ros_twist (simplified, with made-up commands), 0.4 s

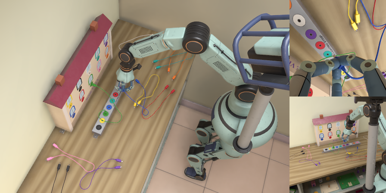R 553 130 928, 2 22 -98, -52 83 18, 2, tips 0 -5 143, 10 4 144, -11 4 144. Base. Camera 181 937 2420, 15 -47 -87, -93 -37 4

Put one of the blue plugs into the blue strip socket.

twist: {linear: {x: 0.088, y: 0.154, z: -0.085}, angular: {x: 0.70, y: 0.54, z: -0.39}}
gripper: {position: 0.024}
thumb: {thumb_x: 0.000, thumb_y: 0.000, thumb_z: 0.000}
index: {index_x: 0.000, index_y: 0.000, index_z: 0.000}
middle: {middle_x: 0.000, middle_y: 0.000, middle_z: 0.000}
cmd_vel: {linear: {x: 0.000, y: 0.000}, angular: {z: 0.000}}
